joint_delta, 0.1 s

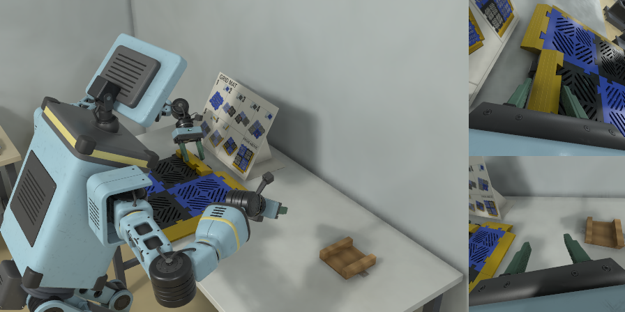R joints 114 102 -79 134 -95 38 11, 466 -373 989, 74 35 -57, 43 -90 0, 66. L joints 111 55 -92 87 -47 67 -65, 526 217 847, -15 -72 -68, -97 -1 22, 60. Torso joints 351. Base. Camera -352 -1472 1978, 46 73 -51, 84 -54 -3

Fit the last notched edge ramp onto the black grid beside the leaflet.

L500499500500500501499494 B500500500
